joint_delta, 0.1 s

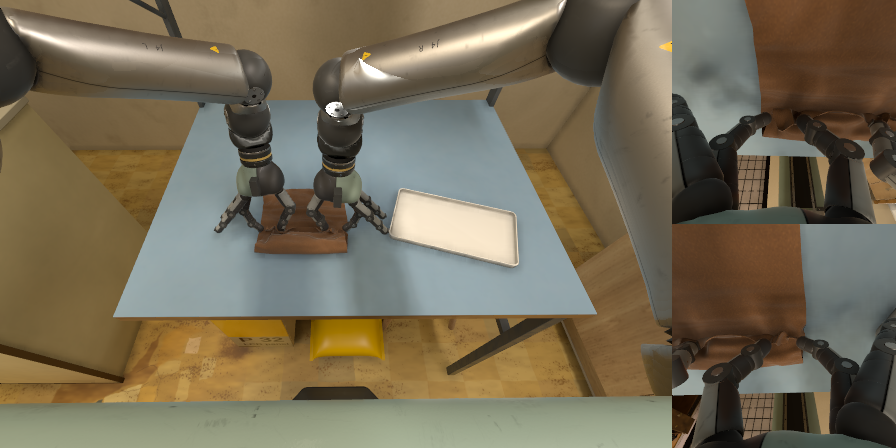R joints 107 5 -122 88 -59 29 -96, 501 -3 33, -18 4 -98, -2 -100 -3, 29, tips 0 -24 145, 23 103 129, 0 22 146, -23 102 129. L joints 106 19 -125 85 -69 36 -117, 504 139 30, -34 -4 -94, 1 -100 4, 28, tips 0 24 145, 23 -103 129, 0 -22 147, -23 -102 130. Torso joints 677. Base. Camera 128 0 572, 57 -1 -82, -1 -100 0

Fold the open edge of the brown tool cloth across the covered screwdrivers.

R506503500502499500498501t500500500i500500500m500500500r500500500 L506505502506501494502501t500500500i500501501m500500500r500500500 B500500500
